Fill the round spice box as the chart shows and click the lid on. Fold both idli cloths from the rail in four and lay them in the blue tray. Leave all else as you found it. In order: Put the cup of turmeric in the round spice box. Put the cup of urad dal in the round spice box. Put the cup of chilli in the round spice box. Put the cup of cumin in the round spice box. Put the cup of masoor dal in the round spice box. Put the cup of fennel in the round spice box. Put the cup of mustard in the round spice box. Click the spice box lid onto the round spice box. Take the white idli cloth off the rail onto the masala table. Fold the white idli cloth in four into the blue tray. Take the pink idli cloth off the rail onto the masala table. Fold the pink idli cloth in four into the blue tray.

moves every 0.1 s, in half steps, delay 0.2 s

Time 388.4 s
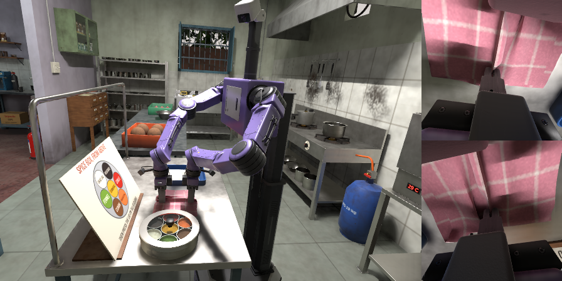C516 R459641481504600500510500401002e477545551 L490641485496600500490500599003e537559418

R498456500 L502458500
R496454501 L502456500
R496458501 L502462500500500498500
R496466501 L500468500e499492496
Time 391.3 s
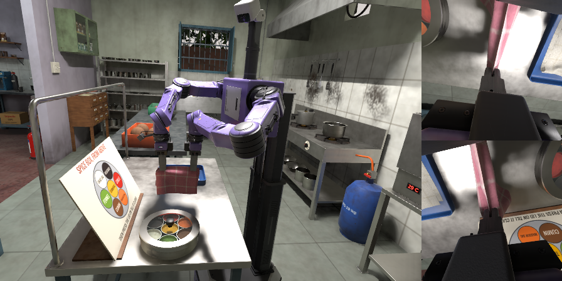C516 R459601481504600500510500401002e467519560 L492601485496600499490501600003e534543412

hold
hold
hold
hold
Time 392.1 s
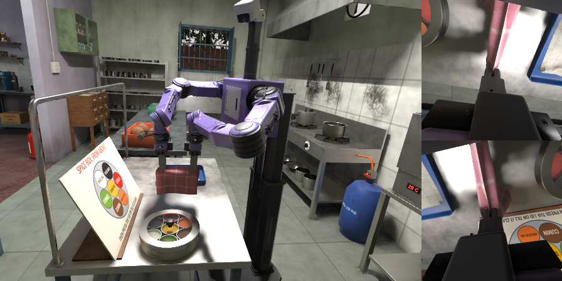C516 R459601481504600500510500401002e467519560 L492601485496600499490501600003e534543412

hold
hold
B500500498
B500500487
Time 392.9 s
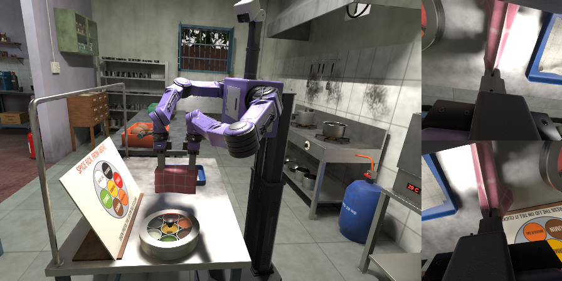C516 R457601486504600500505500400002e468519563 L489601488496600499495500600003e530543413

L501500504 B500500432
B500500440
B500500453
R500498498 B500500471
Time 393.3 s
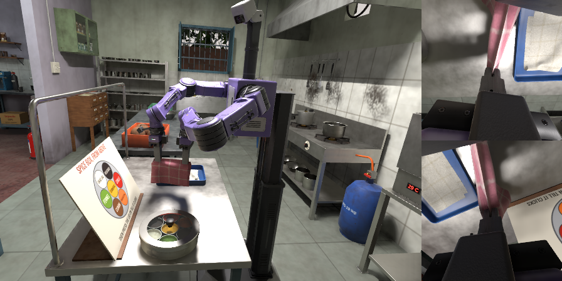C516 R448601508504600500486500401002e474519581 L481601504496600500514501599003e508543421

L502502498
R499500494 L501502496
hold
R500500498
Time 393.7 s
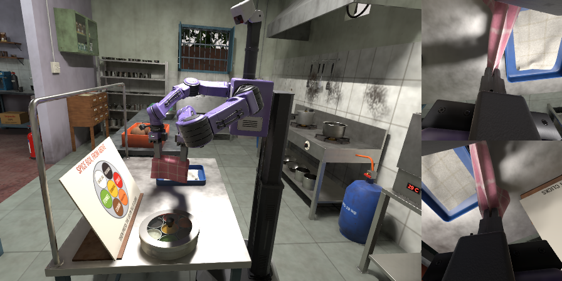C516 R447601517504600499478500402002e478519589 L479601510496600500521501598003e496543427

hold
hold
hold
hold
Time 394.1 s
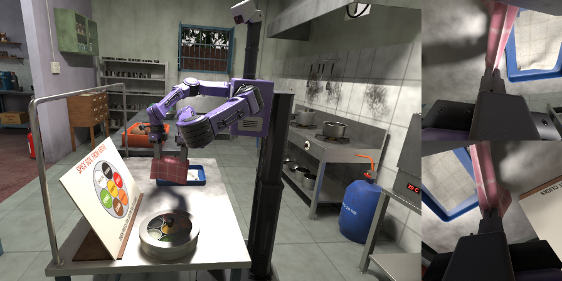C516 R447601516504600500479500402002e478519588 L479601509496600500521501598003e497543427

hold
R500500500500500500500 L500500500
hold
hold
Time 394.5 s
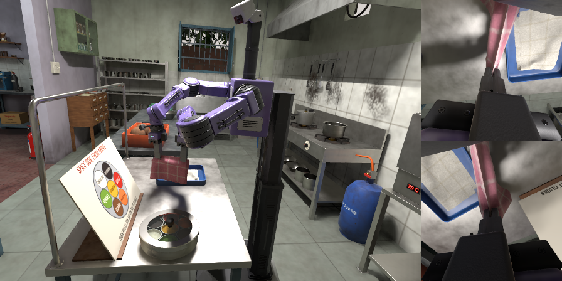C516 R447601516504600500479500402002e478519588 L479601509496600500521501598003e497543427

hold
hold
hold
hold
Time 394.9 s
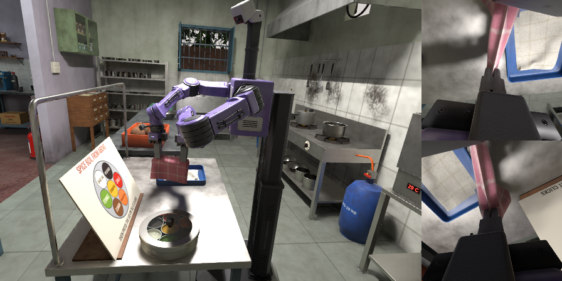C516 R447601516504600499479500402002e478519588 L479601509496600500521501598003e497543427

R501498504500498500500 L503500507500498500500
R504498509500496500500 L505500515500496500500
R507498515500494500500 L509500525500494500500
R508498521500492500500 L510498533500492500500
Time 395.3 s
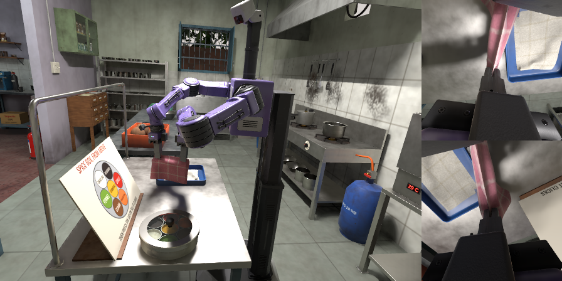C516 R447601516504600499479500402002e478519589 L479601510496600500520501598003e497543427

R511498526500492500500 L512498541500492500500
R512498532500490500500 L513498548500490500500e467510541
R515498538500488500500 L515498556500488500500e463512550
R517498544500484500500 L518498562500486500500e460512559
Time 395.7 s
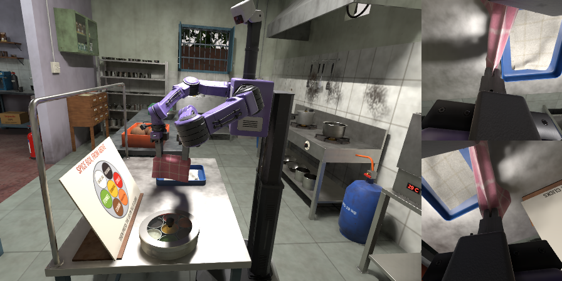C516 R448601519504600499482500402002e477518592 L480601514496600500517501599003e493543431

R518498550500484500500 L517498570500484500500e457510565
R516498554500482500500 L518498574502482500500e459508571
R515498556500482500500 L517498578502482500500e460506577
R513498559500482500500 L515498579502482500500e462504579
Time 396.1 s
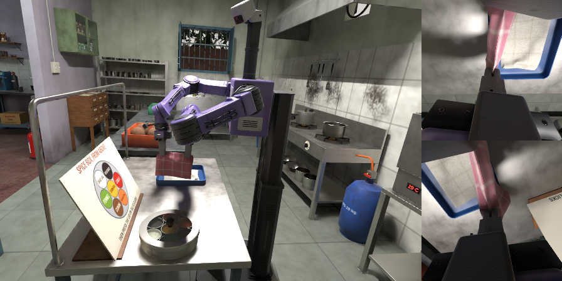C516 R451601526504600500491500400002e477516598 L483601524496600499509501600003e487545439

R512498561502480500500 L513498579502482500500e465502582
R510500563502480500500 L511498579502482500500e469502583
R508500566502480500500 L509498580502482500500e475504582
R507500566500482500500 L507498580500482500500e477500584
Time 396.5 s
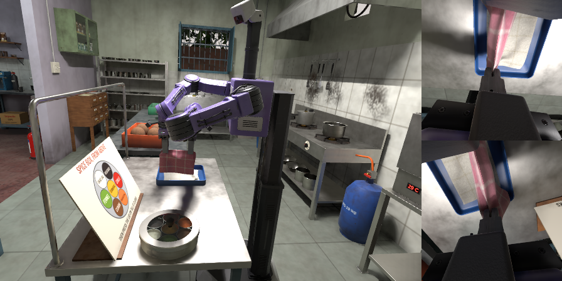C516 R452600534503600500500500400002e477515607 L485601535496600499500501600003e481546452

R505500566500486498500 L505500580500486500500e481498583
R501500569 L503500581e487502580
R500500573 L501500581e491502581
R499500578500498500500 L500500584e495502580
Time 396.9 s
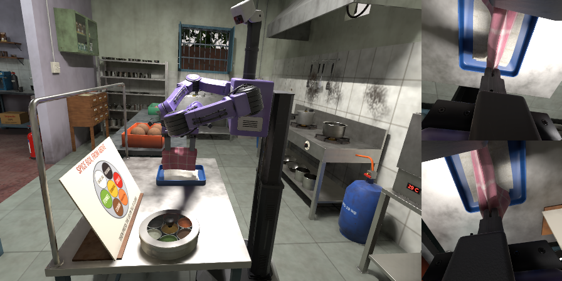C516 R454601545504600500510500401002e479514617 L486600549496600499490501599003e477546465

R497500582 L500500584e499504580
R498502584 L500502584e503504579
R496502586 L498502584e509508578
R496504584 L497504582
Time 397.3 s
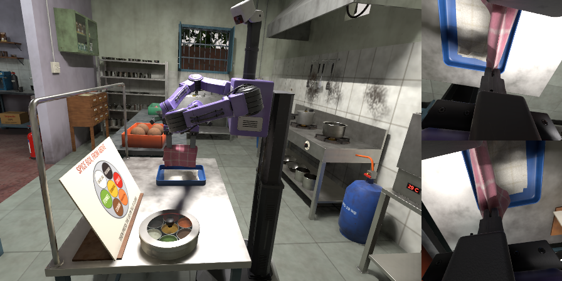C516 R453601556504600500512500401002e482514627 L485601560496600499489501599003e475546478

R495504582 L497504580
R495506578e533506557 L496506576e515504570
R494512576e532512551 L496512574e521508567
R493518571e529516545 L495518570e524514563
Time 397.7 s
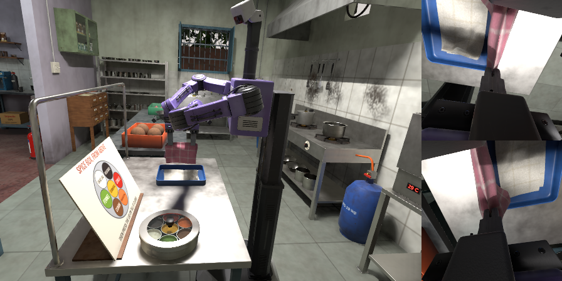C516 R453601571504600500512499401002e487514637 L485601575496600498489501599003e477546491

R493526558 L495526558
R494532544 L494532544502500502500
R497536525502500502500 L497536525504500501500
R498536511504500501500 L500536510
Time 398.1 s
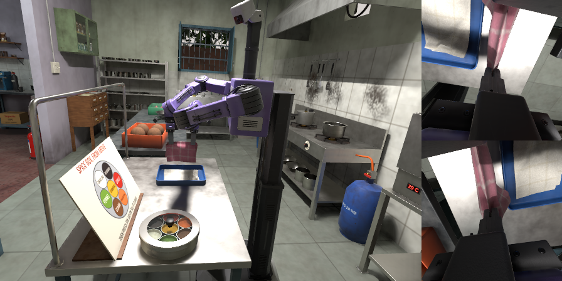C516 R452603581504600500512500401002e492516645 L484603584496600499488501599003e480547501

R500532498 L500532498504500501500
R500526492 L500528492504500499500e503520485
R500518492 L500520492e503518485
hold
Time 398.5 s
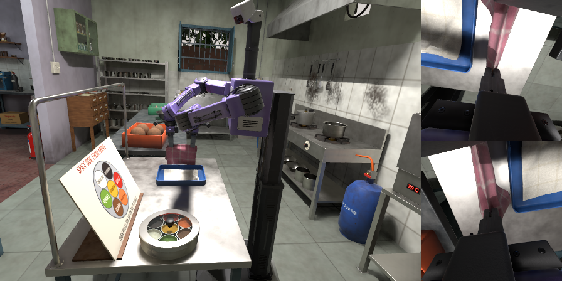C516 R451610584504600502512501401002e492518645 L483610587495600500488499599003e482550504

L502504498
hold
hold
hold
R499500496502500500500 L501500496
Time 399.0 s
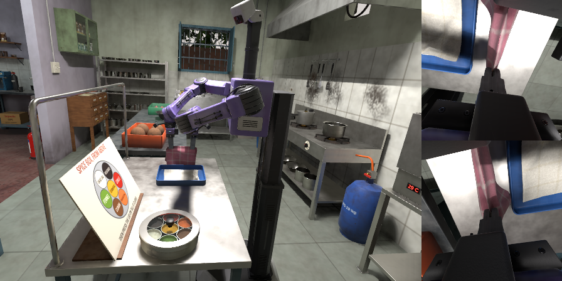C516 R451611583504600502512502401002e491519644 L484611587496600501488498599003e482552502

R501500494 L501500494502500500500
R500500490 L502500489
R502500487502500502500 L504500487
R501502484 L503502483502500502500
R503502481502500502500 L503502481
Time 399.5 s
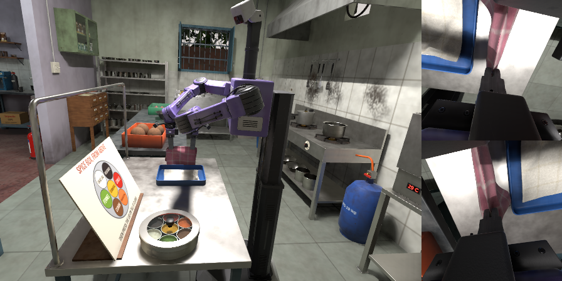C516 R452612582504600503512502401002e490519643 L484611586496600502488498599003e482552501

R502504479504500501500 L504504479504500501500
R504504477 L506504477
R503504473504498501500e485506476 L505504473504500499500e496512466
R503504471504500501500 L507504470504500499500
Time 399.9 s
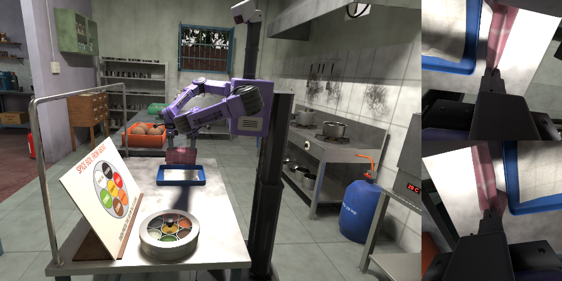C516 R452612580504600504511503401002e489519641 L484612584495600503489497599003e481552498

R504504469504500501500 L506504468504500499500
R504504467506500501500 L506504466504498499500
R505506464 L508506466504500499500
R505506464506500501500 L507506464506500499500
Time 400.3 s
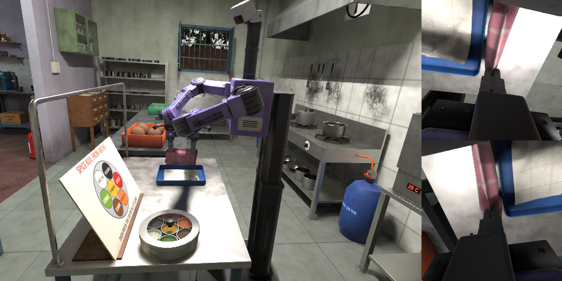C516 R452613575503600507512506401002e486519637 L485612579495600506489494599003e480554492

R505506464 L507506462506500501500e501512453
R505506462507500503500 L507506462
R507506462 L509506464504500501500
R507508462507500503500e484506460 L509508464504500499500
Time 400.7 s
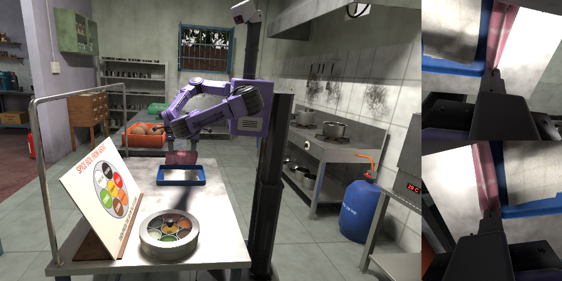C516 R453614570503599510512509401002e483519631 L486613573495600508488491599003e479554485

R505508464 L509508464506500499500
R505508462506500501500 L507508462506500499500
R505508462 L507508464506500501500e507512452
R505508462506498501500 L507510464506500501500e509512453
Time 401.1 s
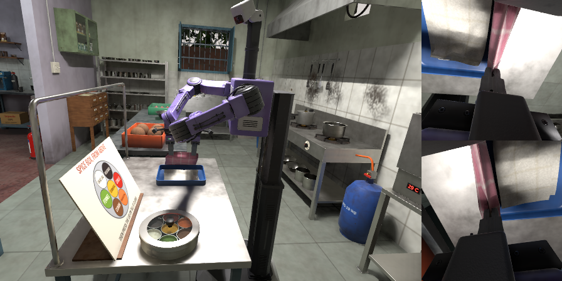C516 R455615564503599513511512401002e481520625 L487615568494599511488488599003e480556478

R505510464506498501500 L507512464506500501500e511514453
R503512465507500503500 L505512464506500501500e513510451
R503514465507500503500 L505514464506500501500e513510451
R503516465507500503500 L503514465506500501500e515510450
